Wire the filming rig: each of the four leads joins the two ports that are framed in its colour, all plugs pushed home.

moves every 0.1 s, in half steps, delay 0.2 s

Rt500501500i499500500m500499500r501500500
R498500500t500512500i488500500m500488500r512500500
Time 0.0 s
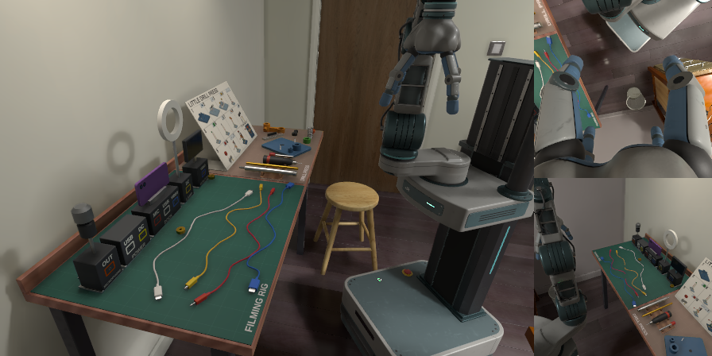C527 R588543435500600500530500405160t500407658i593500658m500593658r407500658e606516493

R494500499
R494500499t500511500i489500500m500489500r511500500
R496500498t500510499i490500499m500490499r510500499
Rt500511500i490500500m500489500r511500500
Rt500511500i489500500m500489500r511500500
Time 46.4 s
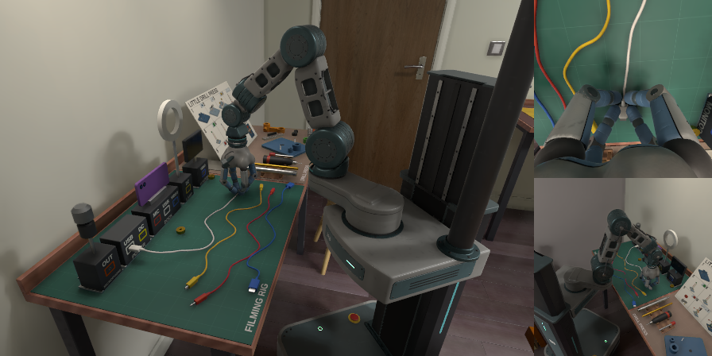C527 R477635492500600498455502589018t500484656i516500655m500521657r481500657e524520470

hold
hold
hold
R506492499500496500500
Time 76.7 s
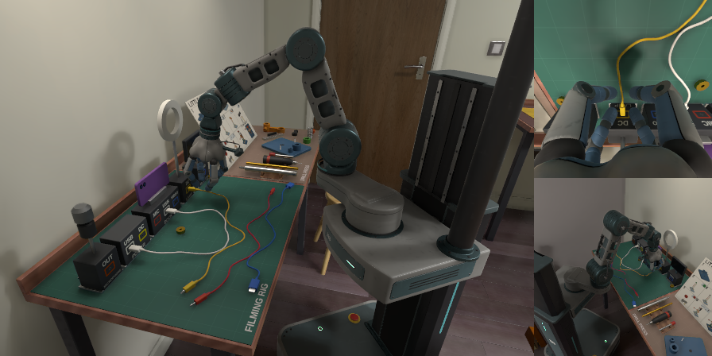C527 R452621478483598505415488449035t500473658i527500657m500527657r473500657e525521468

R501484490500492498500
R503468474500484498500
R504466445500476498500
R507476419500470496500
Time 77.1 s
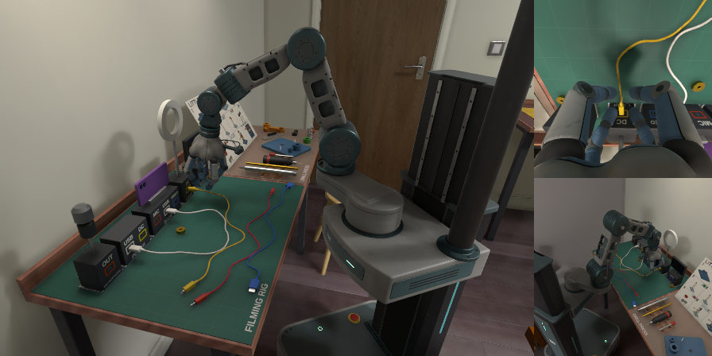C527 R452618476483599504418488444035t500473658i527500657m500527657r473500657e526520467

R509488400500466496500
R511494396500464496500
R513498394500464496500
R513500394500464496500
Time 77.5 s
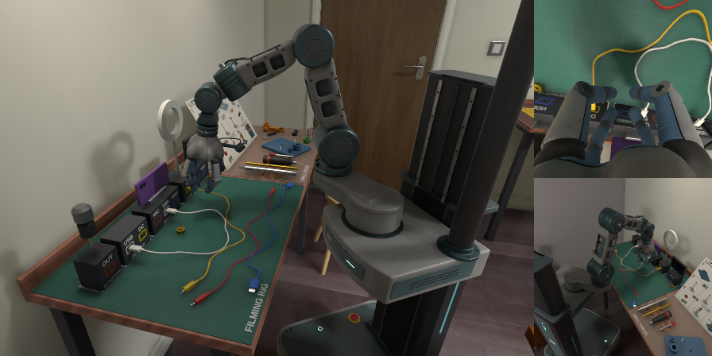C527 R454614457485599500433490426035t500473658i527500657m500527657r473500657e528519461

R511500394500466496500
R511500394500466496500
R511502394502464496500
R511500394502464496500
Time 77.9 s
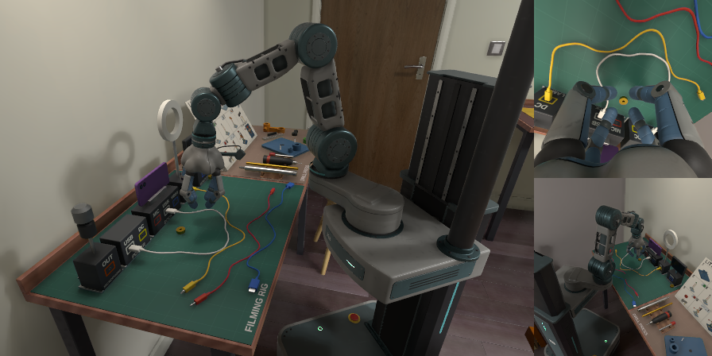C527 R456614434488599497454492412035t500473658i527500657m500527657r473500657e526518455

R511500394502466496500e476510464
R511502394500466496500
R511508398502464496500
R509518400502464498500
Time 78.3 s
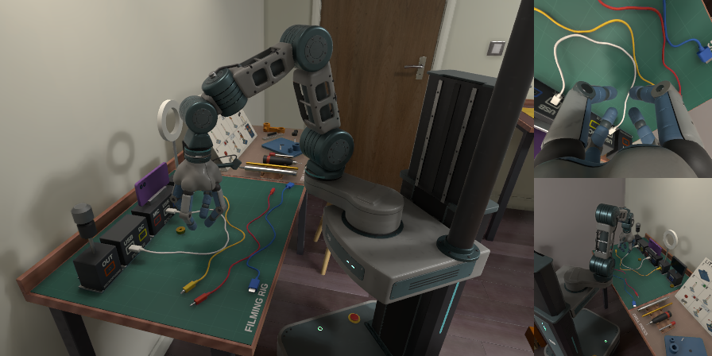C527 R459615412492600496478494403035t500473658i527500657m500527657r473500657e521520446

R509538413502466498500
R509552431502468498500
R505552451500474498500
R503542470500482500500
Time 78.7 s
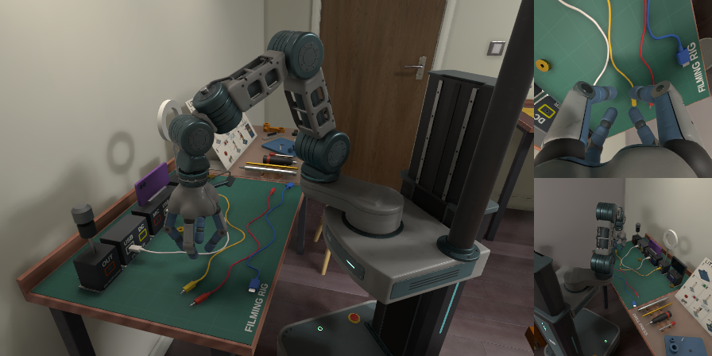C527 R461622393496600496503496400035t500473658i527500657m500527657r473500657e514522435

R503522488500490500500
hold
R500500500
hold
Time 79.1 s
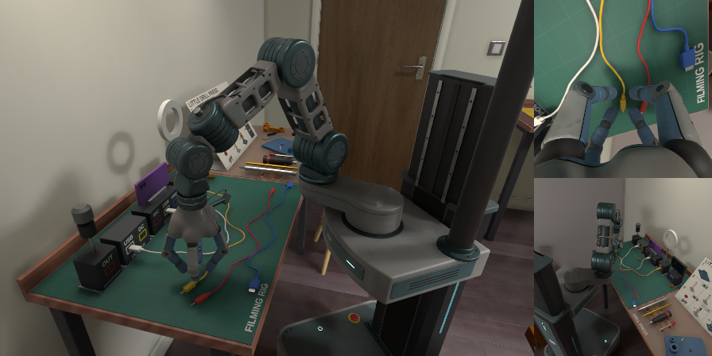C527 R462627389497600496512497401035t500473658i527500657m500527657r473500657e511524431

R500502500
R498510498500502500500
R498522498
R498526498500502500500
R500524498
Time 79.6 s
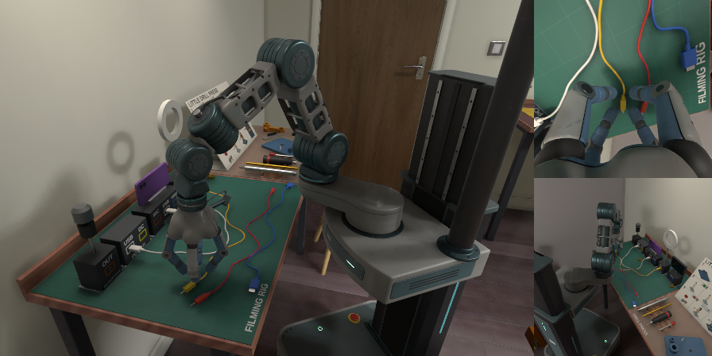C527 R461630389497600496511497401035t500473658i527500657m500527657r473500657e510525430

R500522498
R500520500t500507500i495500500m500494500r506500500
R500512500t500513500i489500500m500488500r512500500
R500506500t500513500i489500500m500488500r512500500
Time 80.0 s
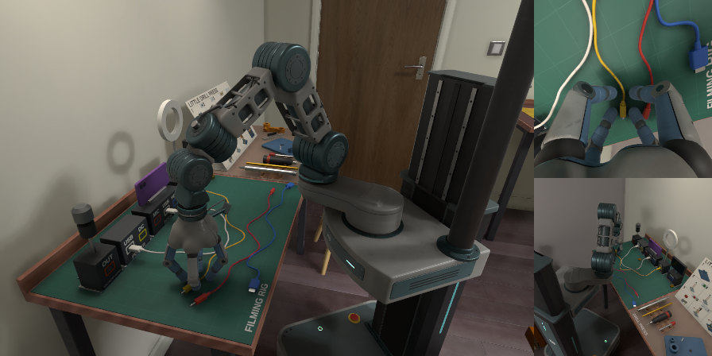C527 R461635389497600496511497401033t500474658i527500657m500526657r474500657e508527428

Rt500506499i489500500m500490500r510500500
Rt500504500i495500500m500500499r500500499
Rt500501500i499500500m500497499r503500499
Rt500505498i497500497m500492496r508500496
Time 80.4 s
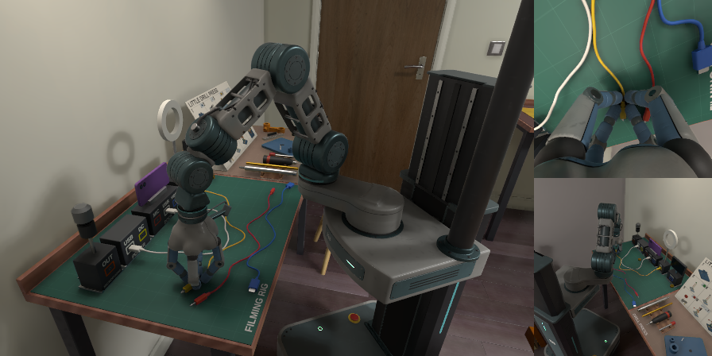C527 R461635389496600496511496401013t500486657i515500657m500518659r482500659e508527428

Rt500507496i492500495m500487494r513500494
Rt500508496i490500494m500485493r515500493
hold
hold
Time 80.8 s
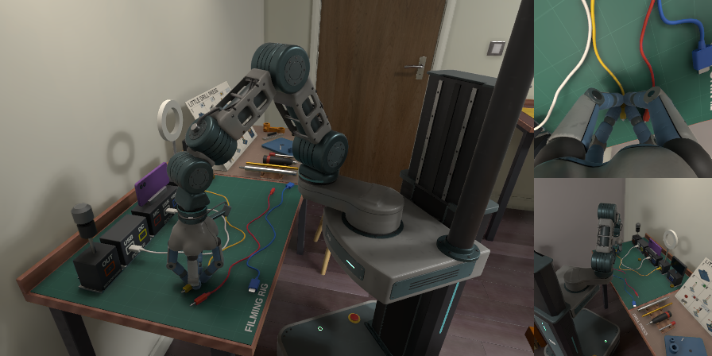C527 R461635389496600496511496401007t500491655i512500655m500517658r483500658e508527428

R502500502
hold
R500498502
R500494500
R500488500t500502499i495500498m500489495r511500495
R500478500t500501499i497500499m500491496r509500496
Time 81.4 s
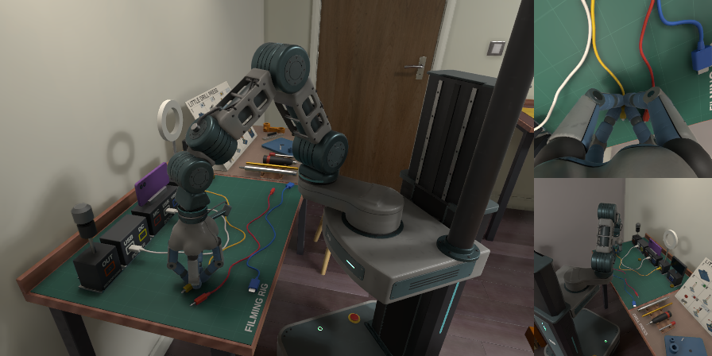C527 R461635389497600496511497401006t500491655i512500655m500517658r483500658e508527428

R500464500
R500456500
R500470500
hold
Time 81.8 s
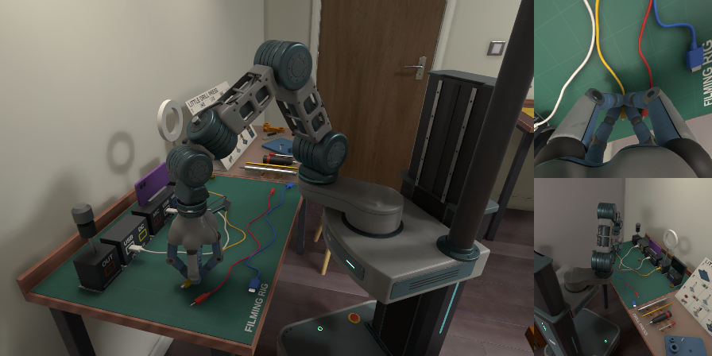C527 R461629389496600496511496401007t500490655i512500655m500517658r483500658e511524430

hold
hold
R496490504500508500500
R491478509500518500500
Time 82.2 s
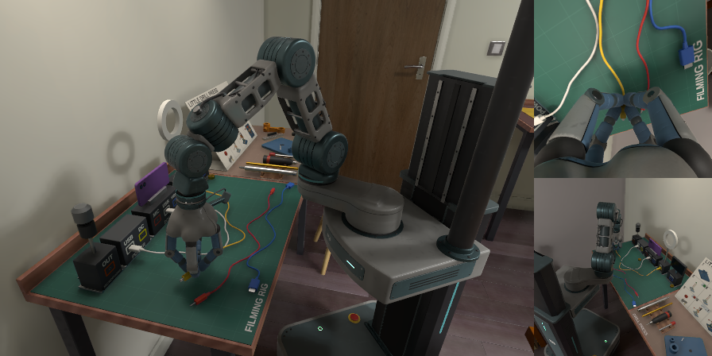C527 R461627389497600496511497401007t500490655i512500655m500517658r483500658e511524431

R488464515500528500500
R484456522502534498500
R481456526502538498500
R477460529500538498500
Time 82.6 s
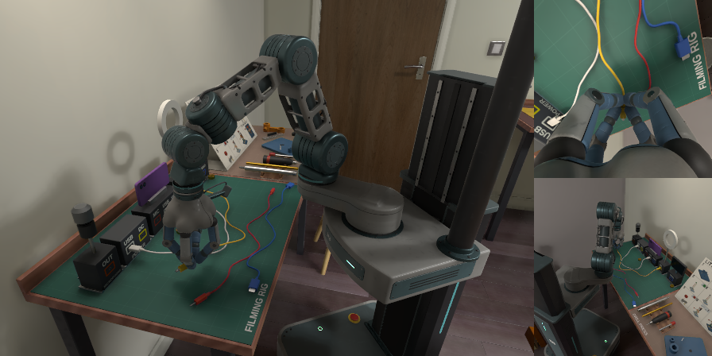C527 R459620392496600497492497400007t500490655i512500655m500517658r483500658e512522433

R475468531500540498500
R474476535502540498500
R470488539502538498500
R466496542502538500500
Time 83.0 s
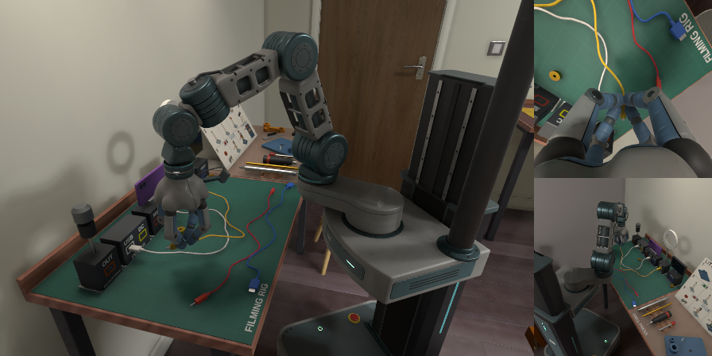C527 R454613399497600498464498407007t500490655i512500655m500517658r483500658e512522436

R466504544500540500500
R470512539500540498500t500501500i498500499m500492496r508500496
R474522537500538498500t500502500i497500499m500491496r509500496e477516511
R475530533502538498500t500502499i496500498m500490495r510500495
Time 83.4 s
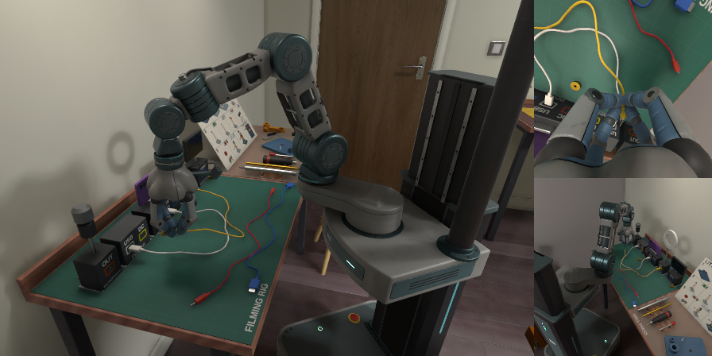C527 R447613407498600499439498421008t500490656i512500655m500517658r483500658e509523438

R479538530500538500500t500503499i495500498m500489495r511500495
R482544522500536500500t500502499i496500498m500490496r510500496
R486538518500530500500
R489526513500520500500
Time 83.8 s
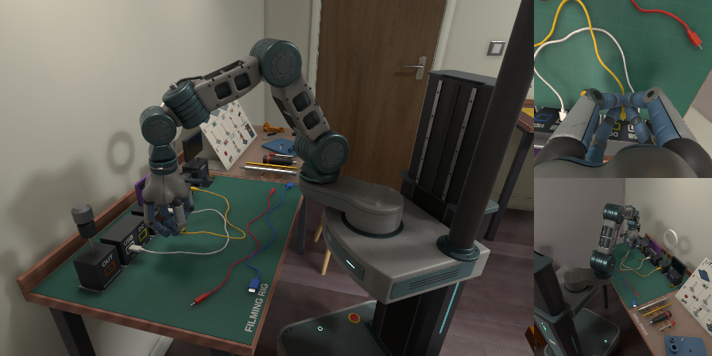C527 R442621414499600500419499441007t500490656i512500656m500517658r483500658e504526439

R497512506500510500500
hold
hold
Rt500499500i499500500m500493497r507500497
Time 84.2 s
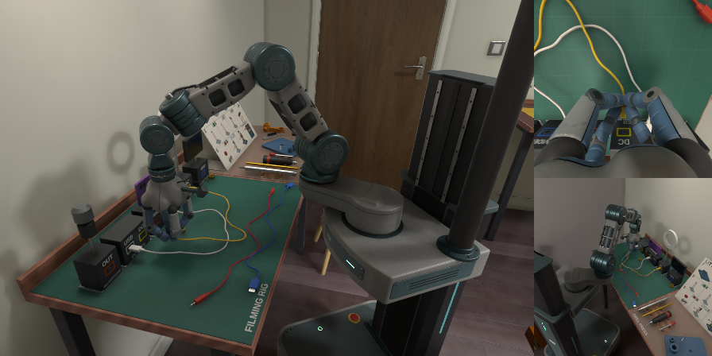C527 R441625415500600500414500449007t500490656i512500656m500517658r483500658e502527439

R498500500t500499500
R492502501t500501500
R480506504500500504500t500501500i499500499m500493497r507500497
R473510507501500506500
R469512507503500508500
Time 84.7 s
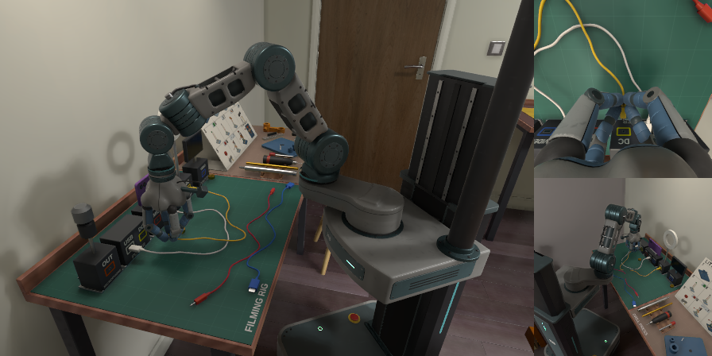C527 R440625416499600500414499449009t500489656i513500656m500517658r483500658e501528438

R469510507
R476506505500500504500
R484504504
R486500503500500502500
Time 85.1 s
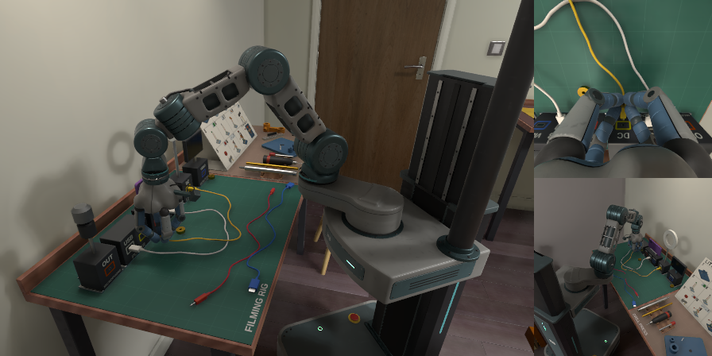C527 R433627417495600502414497449009t500490657i513500656m500517658r483500658e497530438

R486500503
R488500503
R488500503
hold
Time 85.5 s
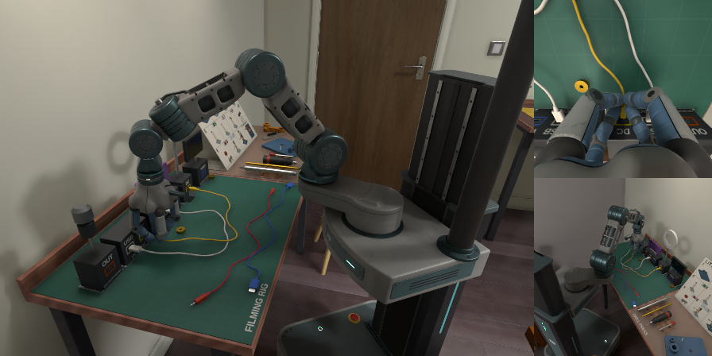C527 R431627418495600502414496449008t500490657i513500656m500517658r483500658e496531437

R490500503
hold
hold
R486500503
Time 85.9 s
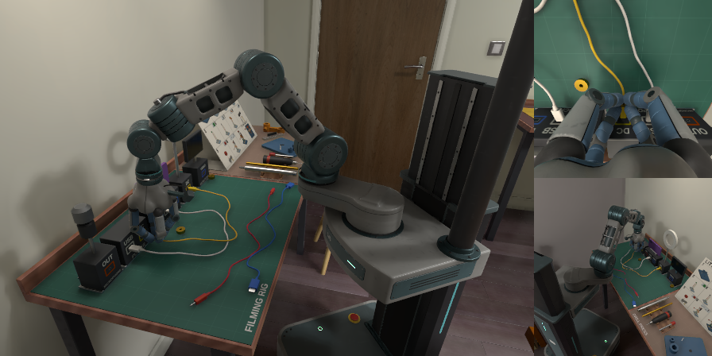C527 R431627418495600502414496449008t500490657i513500656m500517658r483500658e495531437

R484500504
R484500504
hold
hold
R492498503
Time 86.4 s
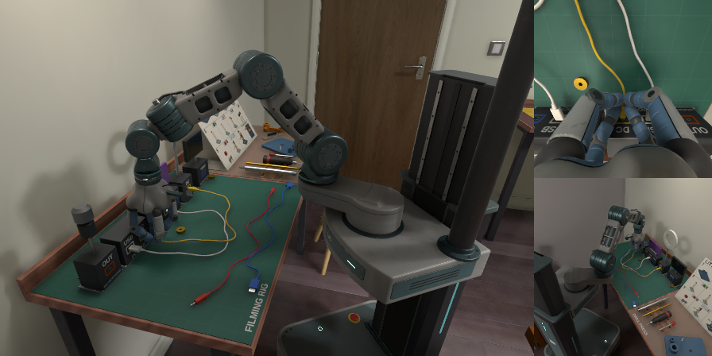C527 R430627418495600502414497449008t500490657i513500656m500517658r484500658e495532437

R494498503500502500500
hold
hold
R496500502m500494497
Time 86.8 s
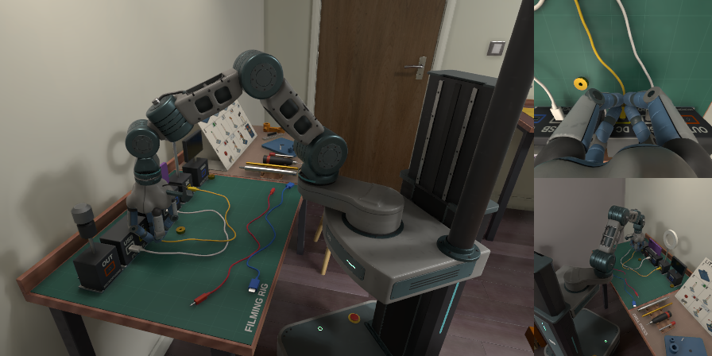C527 R430627418496600502414497449008t500490657i513500656m500517658r484500658e495532437

R498500502t500497500i501500500m500497498r503500498
R498500502501500506500t500492501i507500501m500502499r497500499
R498502502503500512500t500488501i510500501m500506499r494500499
R498506500504500522500t500490501r493500500
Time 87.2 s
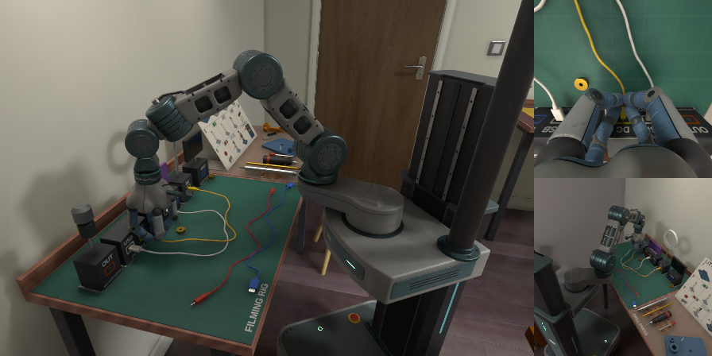C527 R430627418495600502414497449010t500488657i514500656m500517658r483500658e496531437

R500510500507500527500m500506500r494500500
R504508500507500531500i502500501r497500500
R504508500507500529500m500501500
R502506500507500523500
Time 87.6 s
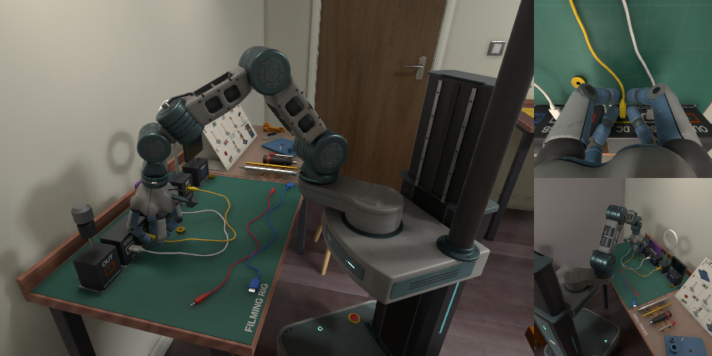C527 R429629418479598505415485449027t500477658i523500657m500523657r476500657e502528436

R500504500506500517500t500506500i495500500m500495500r505500500
R498502500
Rt500506500i494500500m500495500
R498500500500500500500t500506500i495500500m500495500r505500500
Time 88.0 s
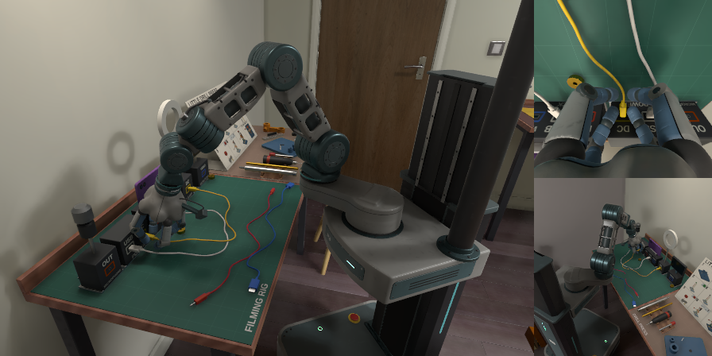C527 R429630418464593509419474448023t500479658i521500658m500522657r478500657e505527435

Rt500506500i495500500m500501500r499500500
Rt500506500i495500500m500501500r499500500
Rt500501499i494500499
Ri493500499
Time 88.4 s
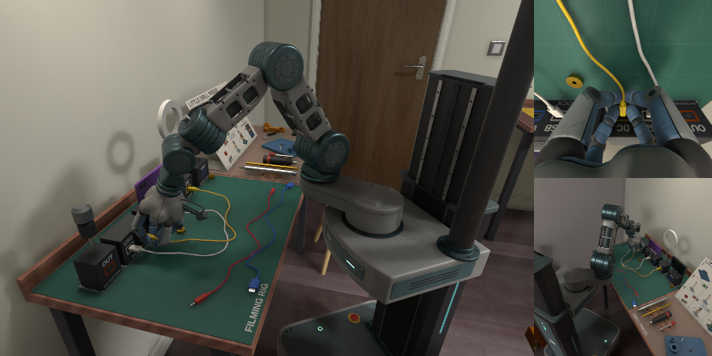C527 R429630418464593509419473448015t500486658i516500658m500520658r480500658e505527435

Ri493500499
Ri495500499
Rt500513494i481500489m500482491r518500491
Rt500524485i466500474m500466478r534500478
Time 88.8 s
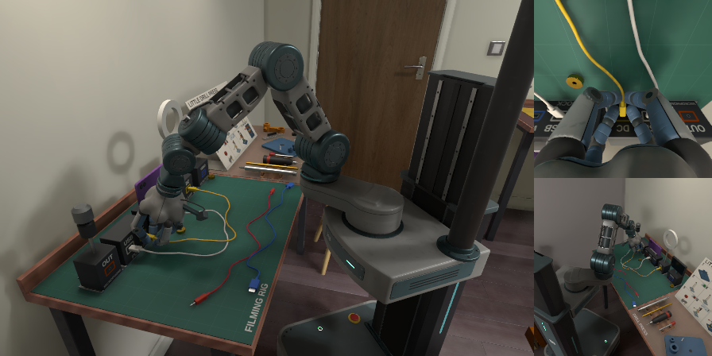C527 R429630418464593509419474448017t500485658i514500659m500521658r479500658e505527435

Rt500531477i456500460m500456465r544500465
Rt500525483i463500470m500464474r537500474
R498502500t500521486i468500475m500468478r533500478
R494502501t500524484i465500471m500465474r536500474
